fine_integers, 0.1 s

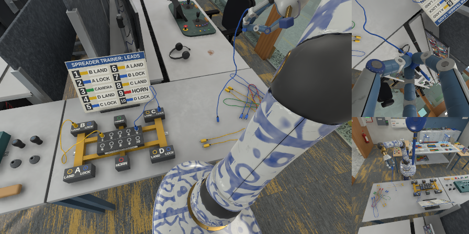R 453 -200 1355, 54 35 -77, 66 39 64, 5, tips 0 -7 144, 11 5 146, -12 5 146. Base. Camera 11 134 1584, 56 -13 -81, -23 -97 0
45302,-19977,135536,13205,23418,8693,533,0,-692,14448,1130,476,14610,-1187,482,14607,0,0,0

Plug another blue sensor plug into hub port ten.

46745,-16476,132193,11819,24406,9189,0,0,-551,14338,-867,74,13509,744,114,13566,-8,17,1
